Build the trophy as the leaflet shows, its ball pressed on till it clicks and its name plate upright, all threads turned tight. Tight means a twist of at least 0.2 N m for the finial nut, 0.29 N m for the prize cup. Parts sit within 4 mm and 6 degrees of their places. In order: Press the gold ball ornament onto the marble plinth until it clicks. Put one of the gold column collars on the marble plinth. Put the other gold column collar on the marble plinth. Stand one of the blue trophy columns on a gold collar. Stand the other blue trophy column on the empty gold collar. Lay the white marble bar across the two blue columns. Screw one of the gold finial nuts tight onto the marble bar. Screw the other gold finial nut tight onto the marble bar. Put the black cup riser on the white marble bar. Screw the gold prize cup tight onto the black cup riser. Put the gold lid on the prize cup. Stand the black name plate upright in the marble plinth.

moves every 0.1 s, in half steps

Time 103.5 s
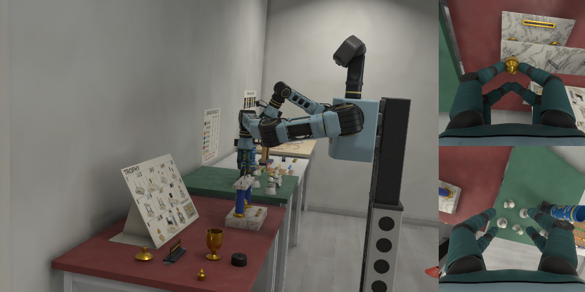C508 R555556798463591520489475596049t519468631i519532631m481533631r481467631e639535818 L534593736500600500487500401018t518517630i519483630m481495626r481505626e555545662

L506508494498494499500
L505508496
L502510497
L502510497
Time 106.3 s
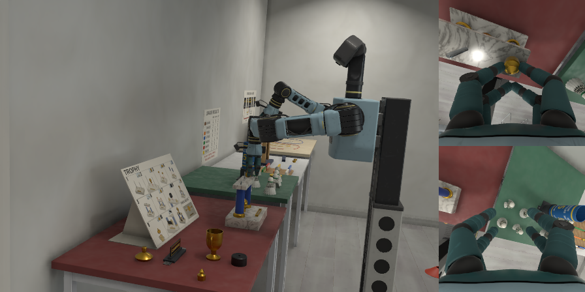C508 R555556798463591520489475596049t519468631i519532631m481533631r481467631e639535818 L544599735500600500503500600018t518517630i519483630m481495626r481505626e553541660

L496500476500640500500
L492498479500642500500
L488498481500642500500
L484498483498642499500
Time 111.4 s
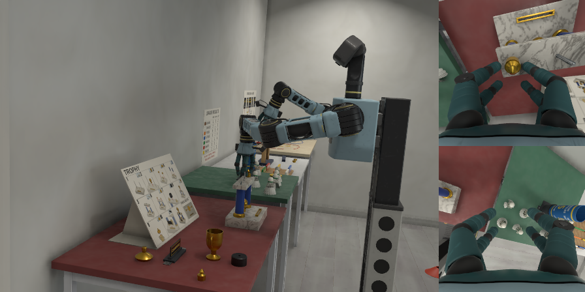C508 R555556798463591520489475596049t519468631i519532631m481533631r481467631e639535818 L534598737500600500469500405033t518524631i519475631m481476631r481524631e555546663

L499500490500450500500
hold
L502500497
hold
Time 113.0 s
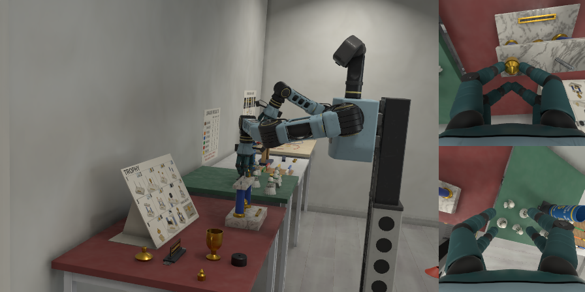C508 R555556798463591520489475596049t519468631i519532631m481533631r481467631e639535818 L535599738500600500458500409018t518517631i519483631m481495626r481505626e555546663

L517498515500636500500m500513493r500487493
L520498513502640501500i500528486
L522498509502640501500t500482493i500528487
L524498503502642501500i500527487m500512494r500488494
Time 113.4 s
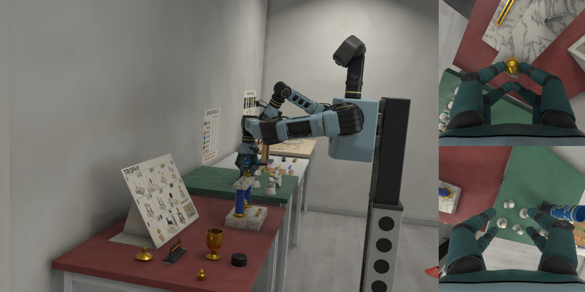C508 R555556798463591520489475596049t519468631i519532631m481533631r481467631e639535818 L537599740500600500405500470018t518517631i519483631m481495627r481505627e556543665

L523498500500640500500e501498503
L524498496500640500500t500482493i500526488m500511494r500489494
L522498490500640500500t500483493
L521498485500642500500i500525488
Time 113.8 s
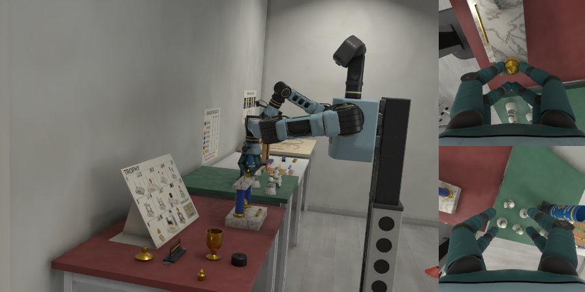C508 R555556798463591520489475596049t519468631i519532631m481533631r481467631e639535818 L541599740500600500414500551018t518517631i519483631m481494627r481506627e555543664

L518498483500642500500m500510495r500490495
L514498481500640500500
L511498479500640500500
L506498475500640500500t500484494i500525489
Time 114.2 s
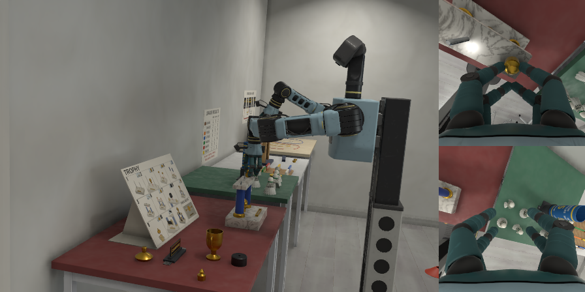C508 R555556798463591520489475596049t519468631i519532631m481533631r481467631e639535818 L543599736500600500482500598018t518517631i519483631m481494627r481506627e553541661

L501498475500642500500
L496498476500642500500
L492498479500642500500
L488498481500640500500
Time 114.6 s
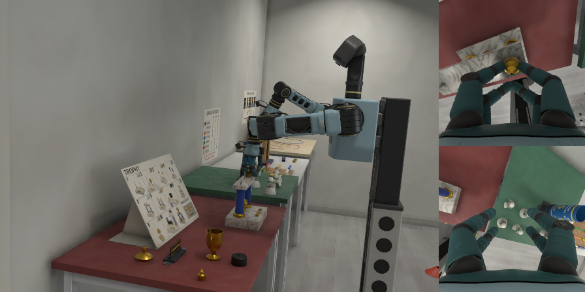C508 R555556798463591520489475596049t519468631i519532631m481533631r481467631e639535818 L542599733500600500562500579018t518517631i519483631m481494627r481506627e551539657

L484498483500640500500t500485494i500525489m500509495r500491495
L481498488500640500500
L479498492500642500500
L480498497500642500500i500524489
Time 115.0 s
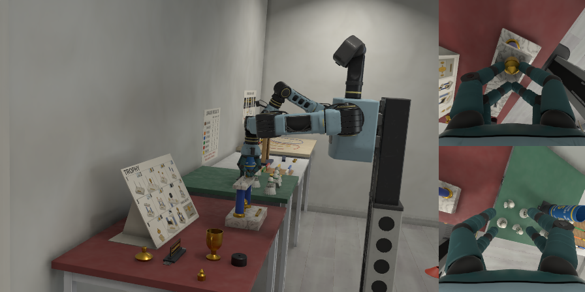C508 R555556798463591520489475596049t519468631i519532631m481533631r481467631e639535818 L539599731500600500600500506018t518517631i519483631m481494627r481506627e550537655

L480498502500642500500
L481498507500642500500
L483498508500634500500
L490498508500594500500
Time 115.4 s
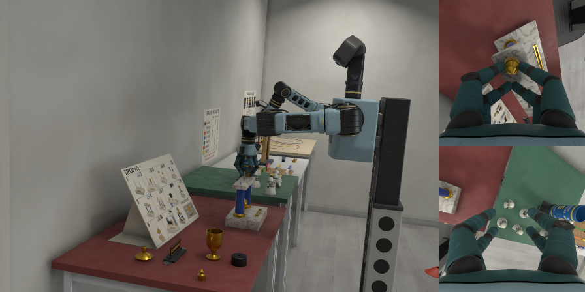C508 R555556798463591520489475596049t519468631i519532631m481533631r481467631e639535818 L536599732500600500573500431018t519517631i519483631m481494627r481506627e551536657

hold
L500498500500516500500i500525488
hold
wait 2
Lt500488496i500519492m500507496r500493496
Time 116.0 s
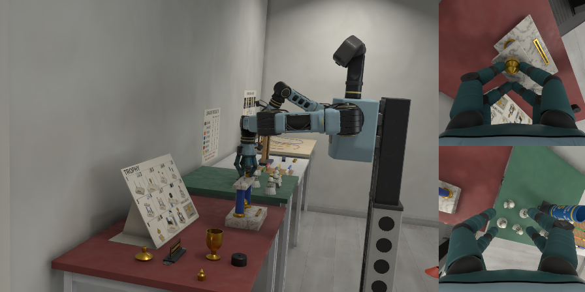C508 R555556798463591520489475596049t519468631i519532631m481533631r481467631e639535818 L535599733500600500563500423019t519518631i519482631m481494627r481506627e551536658

Lt500496499i500507498m500503499r500497499
Lt500501500i500499500m500499500r500501500
Lt500503500i500497500m500497500r500503500
Lt500505500i500495500m500495500r500505500
Lt500507499i500493499m500488502r500512502
Lt500505500i500495500m500487503r500513503
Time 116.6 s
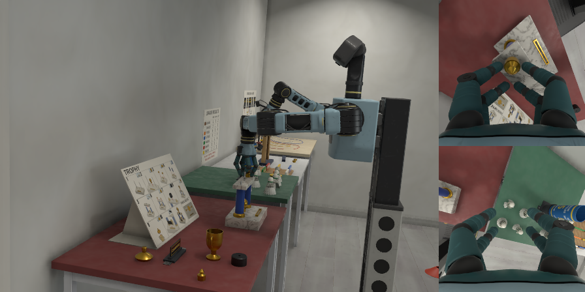C508 R555556798463591520489475596049t519468631i519532631m481533631r481467631e639535818 L535599733500600500563500423031t519524631i519477631m481487628r481513628e551536658

Lt500502500m500488503r500512503
L502500497500492500500m500492502r500508502
L507498493500454500500t500499500
L515494488502410501500m500497501r500503501
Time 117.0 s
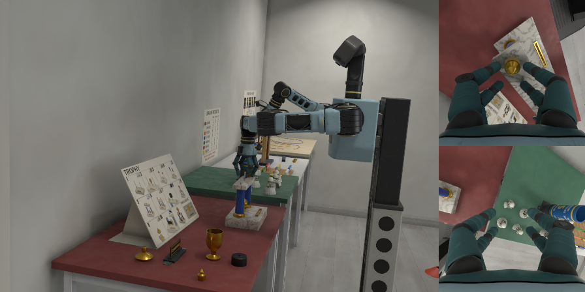C508 R555556798463591520489475596049t519468631i519532631m481533631r481467631e639535818 L536599732500600499574500433034t519525631i519475631m481477630r481523630e551536658

L520494487502378501500e496512483
L522496488502366501500
L523498493501362498500
L523498498501362498500
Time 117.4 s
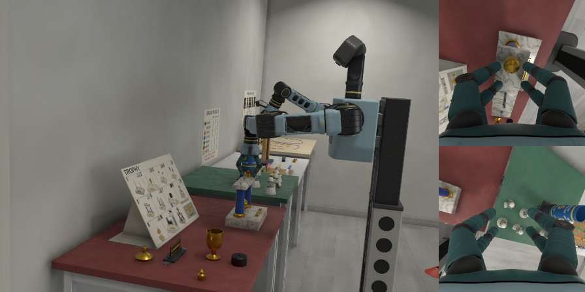C508 R555556798463591520489475596049t519468631i519532631m481533631r481467631e639536818 L539598731500600500600500506033t519525631i519475631m481476631r481524631e550538655

L524498503500362500500
L522500507500362500500
L519500512500362500500
L515500514500362500500
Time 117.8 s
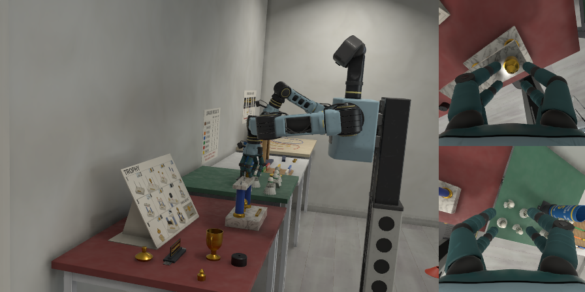C508 R555556798463591520489475596049t519468631i519532631m481533631r481467631e639536818 L542598733500600500563500577033t519525631i519475631m481476631r481524631e551539656

L511498516500362500500
L510498518500362500500
L505498519500362500500
L500500519500362500500
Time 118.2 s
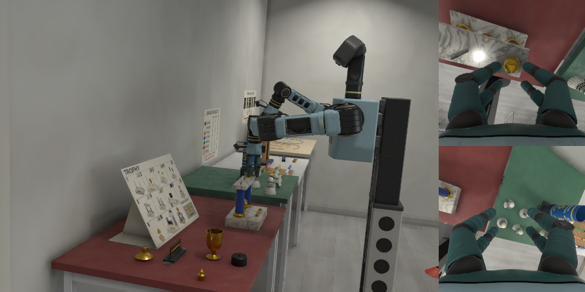C508 R555556798463591520489475596049t519468631i519532631m481533631r481467631e639536818 L544598736500600500486500599033t519525631i519475631m481476631r481524631e552540660

L496500518502362501500
L492498516502362501500
L487498513502362501500
L484498511500362500500e513512520
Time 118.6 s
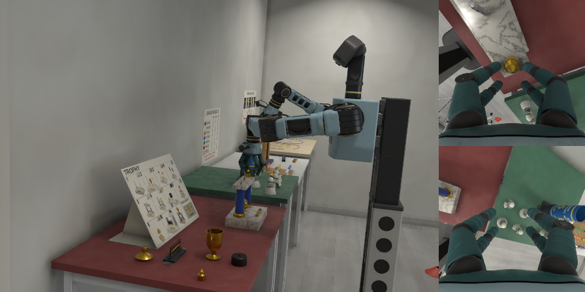C508 R555556798463591520489475596049t519468631i519532631m481533631r481467631e639536818 L542598740500600500417500556033t519525631i519475631m481476631r481524631e554541663

L481500507500362500500
L480500502500362500500
L480498497500362500500
L481498493500362500500
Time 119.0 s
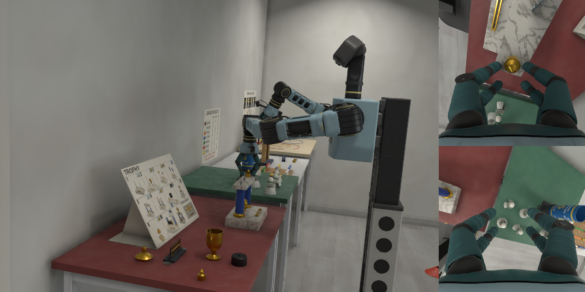C508 R555556798463591520489475596049t519468631i519532631m481533631r481467631e639536818 L538598740500600500403500477033t519525631i519475631m481476631r481524631e556543665

L481500488500362500500
L483502485499362502500
L487502480500362500500
L489502479500368500500
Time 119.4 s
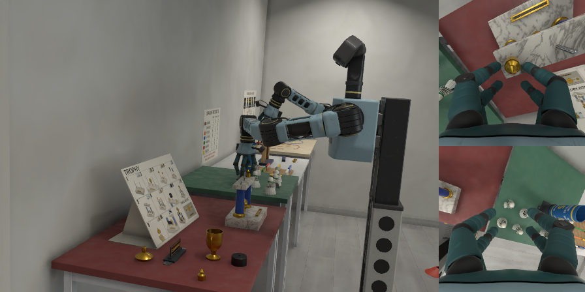C508 R555556798463591520489475596049t519468631i519532631m481533631r481467631e639536818 L535599738500600500451500413033t519525631i519475631m481476631r481524631e556544664

L496500483500408500500
L499500490500452500500
hold
hold
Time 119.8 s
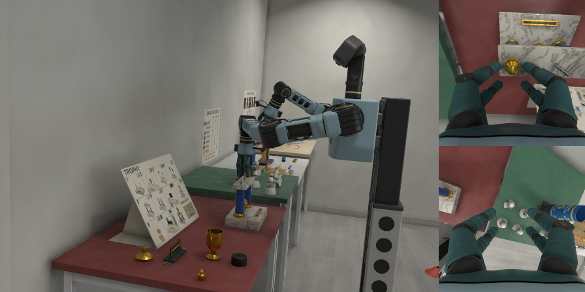C508 R555556798463591520489475596049t519468631i519532631m481533631r481467631e639536818 L534599737500600500480500402033t519525631i519475631m481476631r481524631e555546663

hold
Lt500494500i500506500m500506500r500494500
Lt500497499i500505499m500504499r500496499
Lt500488496i500519494m500518494r500482494
Lt500495500i500505500m500505500r500495500
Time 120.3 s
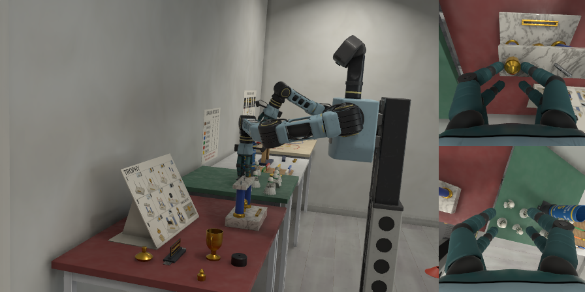C508 R555556798463591520489475596049t519468631i519532631m481533631r481467631e639536818 L534599737500600500480500402022t519520630i519481630m481482630r481518630e555546663

Lt500502501i500500501
Lt500502501i500499501m500498502r500502502
Lt500490496i500517493m500513494r500487494
Lt500479490i500531483m500528484r500472484
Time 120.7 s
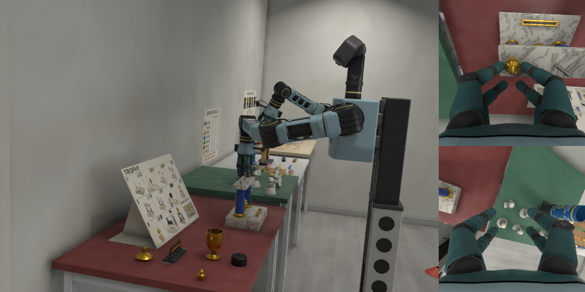C508 R555556798463591520489475596049t519468631i519532631m481533631r481467631e639536818 L534599737500600500480500402021t519520631i519483631m481487630r481513630e555546663

L501500498500508500500t500473486i500539475m500535476r500465476
L505498503500546500500t500474487i500537476m500526482r500474482
L508498510500592500500t500475488
L513498513500624500500
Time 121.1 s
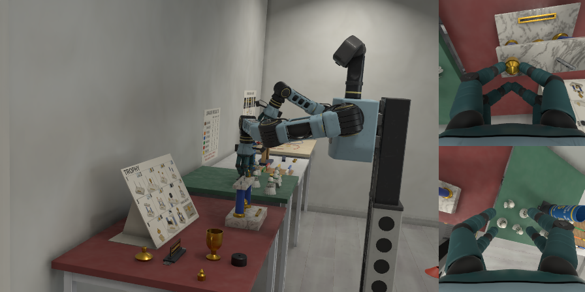C508 R555556798463591520489475596049t519468631i519532631m481533631r481467631e639536818 L535599738500600500458500409017t519517629i519484630m481495626r481505626e555545664

L518498513500636500500i500538476
L520498510502640501500
L522498507502642501500
L522498502500642500500
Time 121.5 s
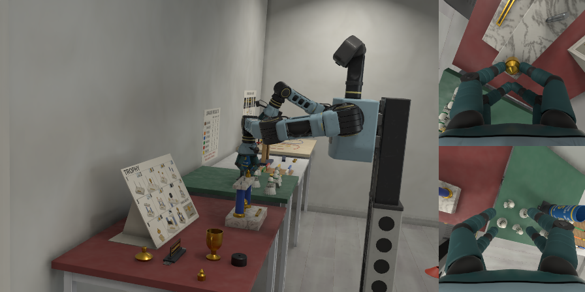C508 R555556798463591520489475596049t519468631i519532631m481533631r481467631e639536818 L538599740500600500405500470017t519518629i519484630m481495626r481505626e556543665

L523498498500640500500e500498500
L523498493500640500500
L521498489500640500500
L519498484500642500500
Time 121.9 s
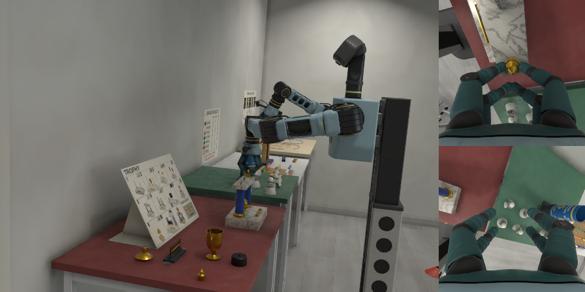C508 R555556798463591520489475596049t519468631i519532631m481533631r481467631e639535818 L541599739500600500414500551017t519517629i519484630m481495626r481505626e555542664

L516498482500642500500
L513498480500642500500
L508498476500640500500
L503498476500640500500
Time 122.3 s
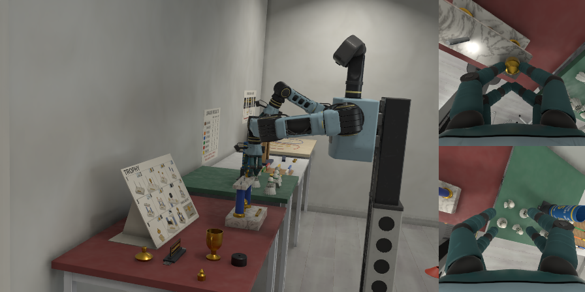C508 R555556798463591520489475596049t519468631i519532631m481533631r481467631e639535818 L543599736500600500481500598017t519517629i519484630m481495626r481505626e553541660

L500498477500640500500
L495498478500642500500
L491498480501642498500
L487498483501642498500t500477489i500537476m500525483r500475483
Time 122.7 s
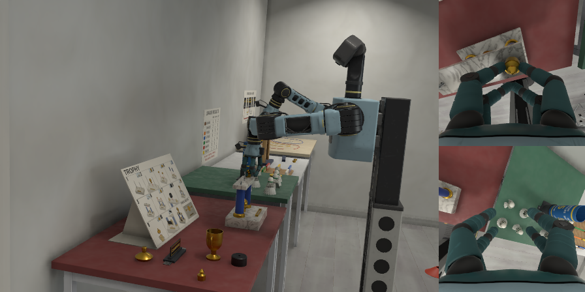C508 R555556798463591520489475596049t519468631i519532631m481533631r481467631e639535818 L542599733500600500561500579017t519517629i519484630m481495626r481505626e551539657

L485498486500642500500
L482498491500642500500
L480498495500640500500
L481498500500640500500
